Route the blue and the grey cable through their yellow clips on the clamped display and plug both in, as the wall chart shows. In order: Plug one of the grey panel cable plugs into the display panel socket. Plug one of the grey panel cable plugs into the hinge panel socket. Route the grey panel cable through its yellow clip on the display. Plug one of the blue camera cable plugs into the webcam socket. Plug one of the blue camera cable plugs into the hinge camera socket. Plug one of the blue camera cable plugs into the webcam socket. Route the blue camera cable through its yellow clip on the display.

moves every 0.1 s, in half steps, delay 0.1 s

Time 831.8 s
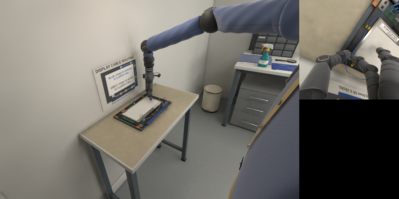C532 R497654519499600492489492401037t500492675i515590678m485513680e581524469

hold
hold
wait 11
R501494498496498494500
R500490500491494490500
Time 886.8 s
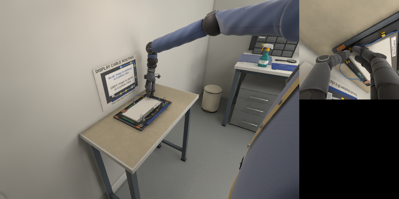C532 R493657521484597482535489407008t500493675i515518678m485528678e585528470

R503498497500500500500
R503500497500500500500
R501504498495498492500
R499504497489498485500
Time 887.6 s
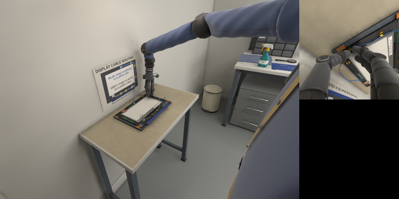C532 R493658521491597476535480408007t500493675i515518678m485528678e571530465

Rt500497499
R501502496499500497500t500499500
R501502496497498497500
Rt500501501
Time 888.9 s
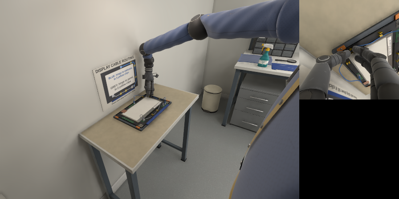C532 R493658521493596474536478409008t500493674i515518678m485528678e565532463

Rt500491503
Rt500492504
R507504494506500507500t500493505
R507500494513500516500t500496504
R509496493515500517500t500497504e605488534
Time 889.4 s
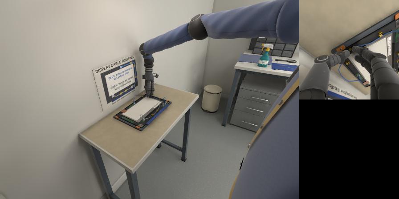C532 R493658521492597475536480409009t500491674i515518678m485528678e568531464

R505498493509500510500e551496513
Rt500499501e509504499
Rt500501499
Rt500502498
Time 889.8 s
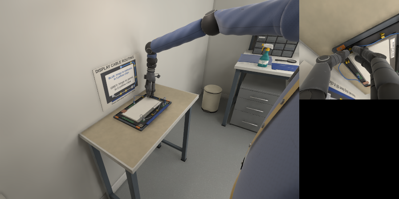C532 R494657521485597482538489408010t500490677i515518678m485528678e583528469

R500500496499500502500t500503496
R501500498t500502497
Rt500501499
hold
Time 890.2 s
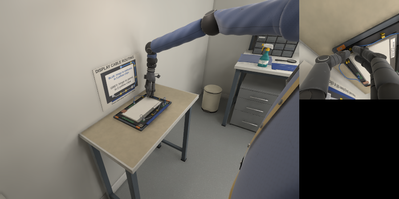C532 R493657521485597481538488408008t500493673i515519678m485528678e583528469

R500500496
Rt500500501
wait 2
R499500497
hold
R499500497
R499500497
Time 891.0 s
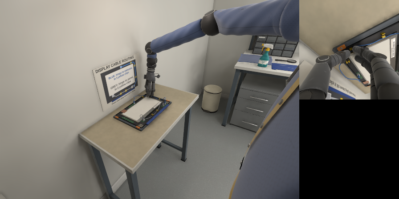C532 R493657521485597481538488408009t500493675i515519678m485528678e582528469

hold
hold
R499500497
R496500499
hold
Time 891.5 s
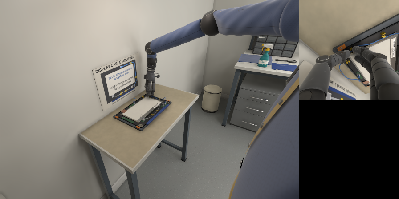C532 R493657521485597481538488408009t500493675i515519678m485528678e582528469

hold
Ri500498500
Ri500497499
R501502496i500496499
R501504496496500494500i500495499
R501504496491500490500i500494499
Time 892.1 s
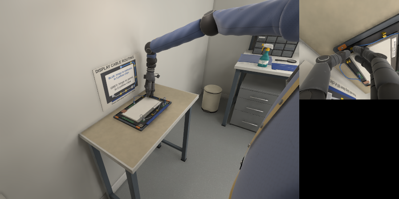C532 R493657521485597481538488408009t500493675i515519678m485528678e582528469

R500506496490500487500
R500506496492500488500i500496500
Ri500497501
Rt500498500i500499501
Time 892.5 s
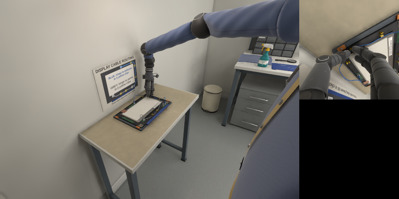C532 R493658521492596474537479409007t500493674i515517678m485528678e567531464

Rt500497500i500500501
Rt500496500i500501500
Ri500505500
Rt500497501i500509500
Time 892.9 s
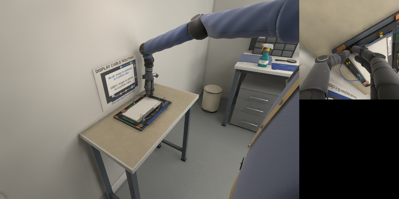C532 R493658521493596474536478409009t500492674i515517678m485528678e565531463

Rt500498503i500512501
Rt500498504i500512502
Rt500499503i500502501
Rt500497504i500495500
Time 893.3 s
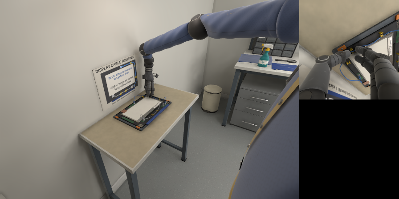C532 R493658522493596474536479409013t500493674i515528679m485528678e565531463

Rt500495504
Rt500493504i500495500
Rt500491503
Rt500490501
Rt500489500
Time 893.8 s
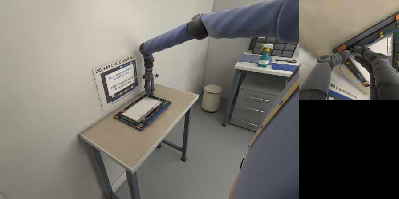C532 R493657522493596475536479409010t500493676i515522679m485528678e565531463

Rt500489500
hold
Rt500492503i500506500
Rt500496505i500506500
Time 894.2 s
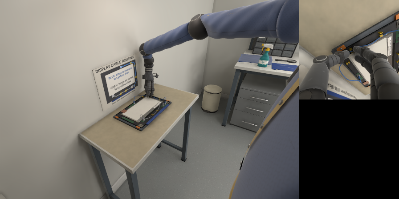C532 R493658521493596474537478409013t500489673i515521678m485528678e565531463

Rt500504503
R504502495500500500500t500509501
Rt500509501
Rt500504502
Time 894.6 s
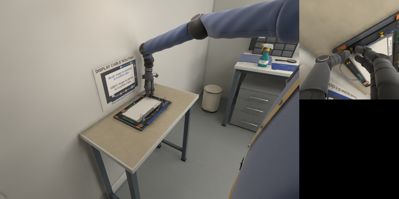C532 R493658521493596474537479409011t500494674i515526678m485528678e565531463

Rt500497503
Rt500489503
Rt500485501
Rt500488498
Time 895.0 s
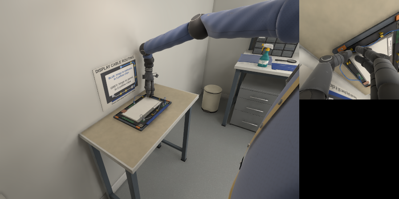C532 R493658521493596474537479409008t500498675i515527678m485528678e565531463

Rt500488498
Rt500488500
R501500496t500490503
Rt500498505
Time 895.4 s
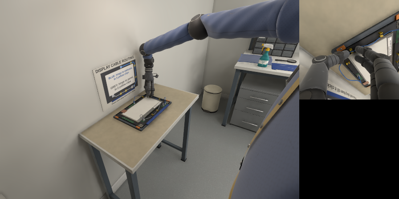C532 R493658521493596474537478410016t500489671i515527678m485528678e565531463

hold
R504498495t500499504
R507496494
R507492492501502503500
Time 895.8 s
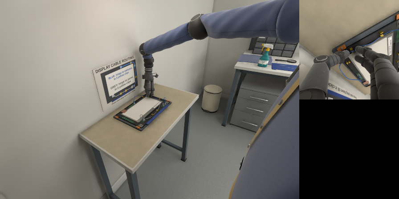C532 R493658521493596474537479410015t500490674i515527678m485528678e565531463

R507488492502504505500
R513482490505508508500t500498502
R511476487508510512500
R515470484512514518500e623482532
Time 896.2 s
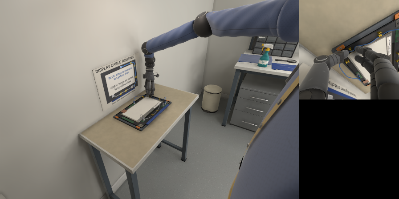C532 R494656521489597477535482408018t500487676i515527678m485528678e575528467

R514468482514514520500
R511476487509510516500
hold
R497496497
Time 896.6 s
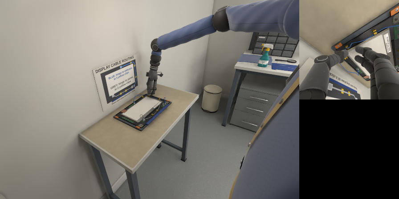C532 R496651518477596486529493404019t500487677i515527678m485528678e600524473

hold
hold
hold
hold
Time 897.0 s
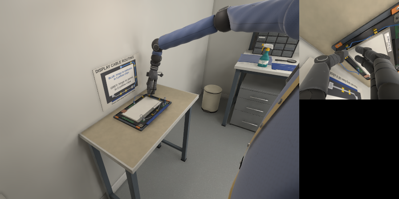C532 R496651518476596486528493404019t500487677i515527678m485528678e601525473

R503496497
R501496496
hold
hold
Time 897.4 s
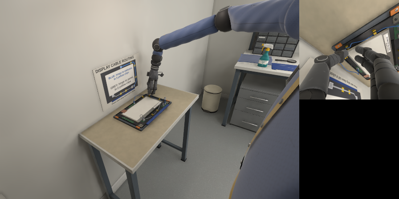C532 R496651519475596486528493404019t500487677i515527678m485528678e601525473

hold
R498496493508506490500
R497496492514512482500
R492496488517514479500
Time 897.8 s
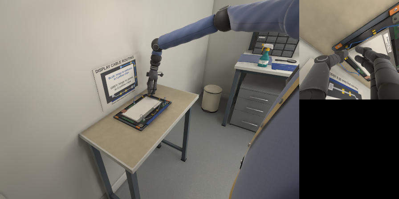C532 R496651518479597490526495403019t500487677i515527678m485528678e600524473

R493498491518516477500
R494498489518516475500
R495498492518514475500
R495498492519514477500
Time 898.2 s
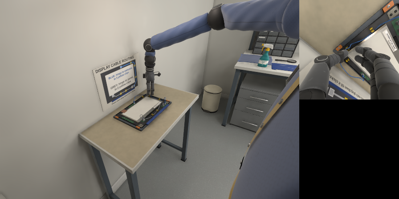C532 R495651517495600503515504401019t500487677i515527678m485528678e591522472

R495496492517514479500
R497496492512510485500
hold
R503498497501500496500
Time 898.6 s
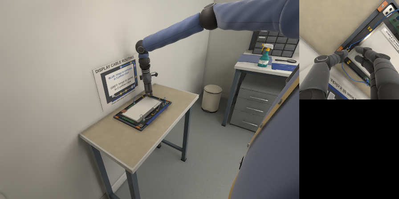C532 R495651517507599513508512401019t500487677i515527678m485528678e580521469

R501496496
hold
hold
hold
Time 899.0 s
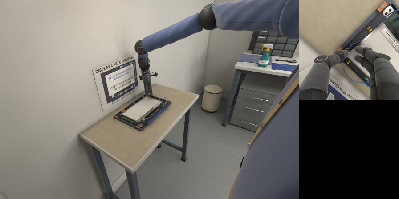C532 R494651516508599513508512401019t500487677i515527678m485528678e579521469

R499498497
hold
hold
hold
R504496500493490506500
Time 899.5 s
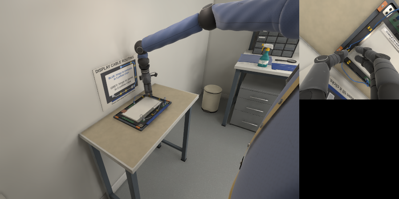C532 R494651516508599513508512401019t500487677i515527678m485528678e578521469

R508494501485482511500
R514494503482478512500
R510496502482476512500
R508496501480476514500
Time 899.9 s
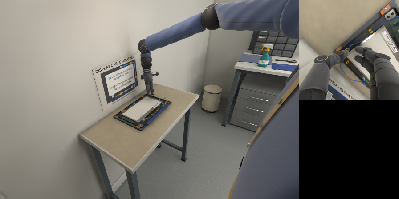C532 R495651517502600505518505402019t500487677i515527678m485528678e584521470

R507494503480476514500
R509496504482478512500
R510498502483480511500
R506500500486484509500
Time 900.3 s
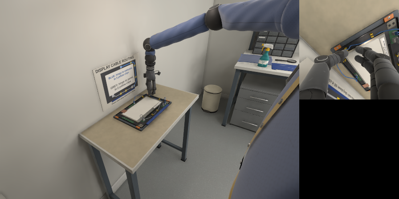C532 R497651518493599491535494406019t500487677i515527678m485528678e588522471

R504500500489488506500
R503504497494492504500
R501504496
hold
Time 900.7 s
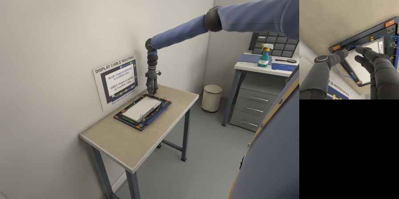C532 R498652518489598482544488411019t500487677i515527678m485528678e587524471

R501498498500500500500
hold
hold
R501500496
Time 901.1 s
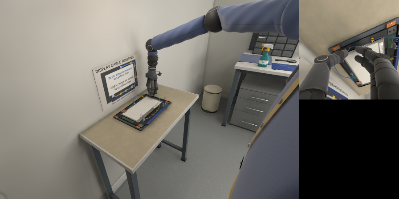C532 R498653518489598482544488411019t500487677i515527678m485528678e587524471

R500502496
R500504494
R498502493
R498502493
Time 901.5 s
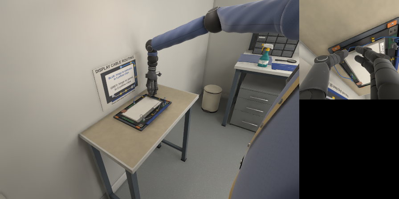C532 R498654518489598482544488411019t500487677i515527678m485528678e587525471

R498500493
R498500495
R500498496
hold
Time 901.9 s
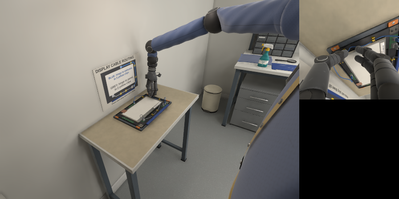C532 R497655517489598482544488411019t500487677i515527678m485528678e586525470

Rt500499501
Rt500498502
R500498496t500498503
R500500496t500497503
hold
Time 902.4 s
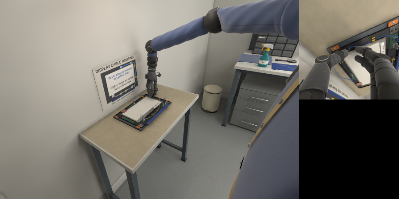C532 R497654517489598482544488411018t500487679i515527678m485528678e587525470

hold
hold
R498504495
R498506493
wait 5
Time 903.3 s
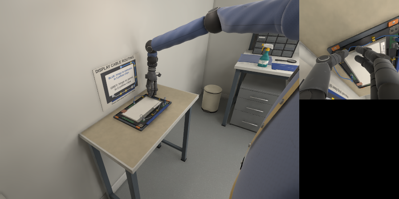C532 R497654517489598482544489411018t500488679i515527678m485528678e586525470

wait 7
R498502493
R500496494
R500492494499500504500
R500488494500502506500e511498504
R504486495501504509500t500498502
R505484493501504513500t500499501
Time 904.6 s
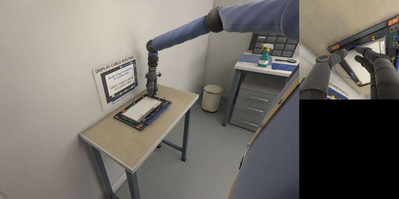C532 R497653517487597482543490411021t500484680i515527678m485528678e589524471

R509486493503506520500
R509488493503508525500
R506490496502508518500
hold
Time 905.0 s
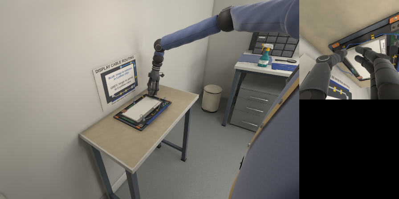C532 R498651516473595486540497408022t500484681i515527678m485528678e605525473

hold
hold
R501496496t500503496i500494500m500492500
Rt500507494
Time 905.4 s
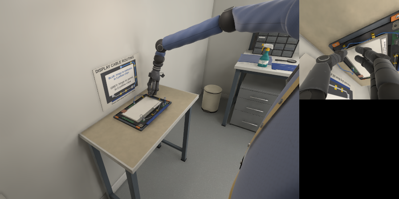C532 R498651516471595486539498408021t500484681i515527678m485528678e608525473

Rt500507494
Rt500505497
hold
hold
hold
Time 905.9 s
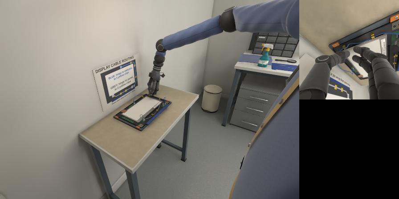C532 R498651516471595485539498408007t500492675i515521678m485520678e608525474

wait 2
R502496494505510493500
R501496492508520484500
R500496489510526480500
R498496489510526480500
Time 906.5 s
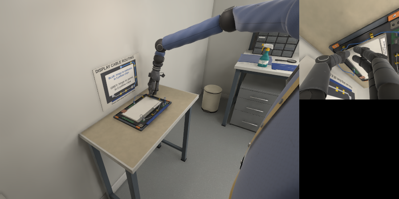C532 R499651516475596490533498406007t500492675i515521678m485520678e607525474

R500496489510526480500
R499496491511526478500
R501496492511526478500
R497496490512526479500
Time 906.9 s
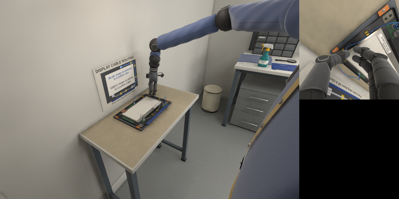C532 R499651515488599500514502401007t500492675i515521678m485520678e601524473

R499498491512526479500
R500498489510524480500
R501496492505514487500
hold
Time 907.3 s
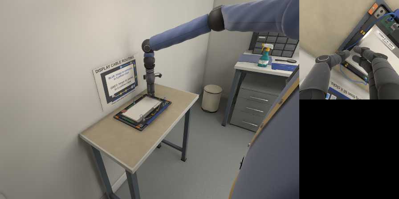C532 R499651513503600508497508400007t500492675i515521678m485520678e590523471

R501496498
hold
hold
hold
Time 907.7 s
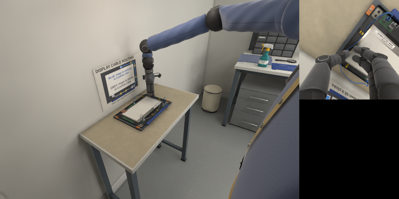C532 R499651513505600509495509401007t500492675i515521678m485520678e588523471

hold
R499498497
hold
hold
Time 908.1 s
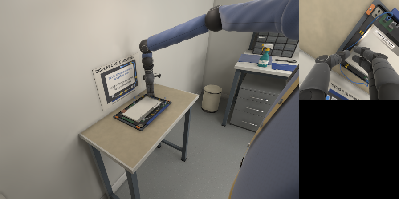C532 R499651513505599509495509401007t500492675i515521678m485520678e588523471

hold
R502504511504506501500
R506512524507508503500
R506516524507506503500
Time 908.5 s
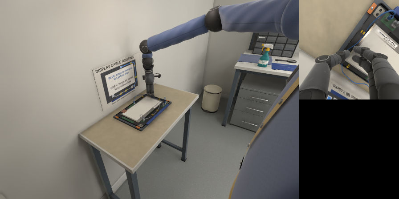C532 R499652515505599510492510401007t500492675i515521678m485520678e588524471

R504512512506504502500
R501508503
R501506498
hold
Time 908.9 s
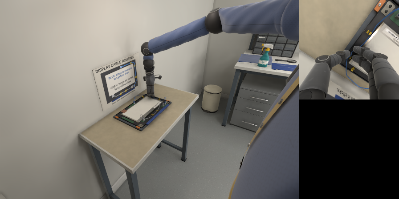C532 R500655518504599513490513401007t500492675i515521678m485520678e588526471

R500500496
hold
hold
R501500498498500499500m500502501
R499502497499500497500
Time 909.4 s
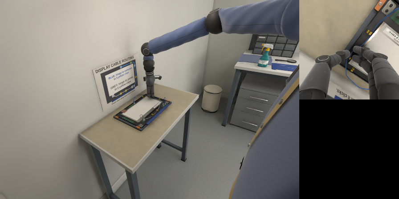C532 R500656518504599513490513401006t500492675i515521678m485520678e588526471

R498504495m500503502
R498504495502500501500m500504503e493504497
R500504496m500507504e496506499
R500504496504502501500m500510504e496506499
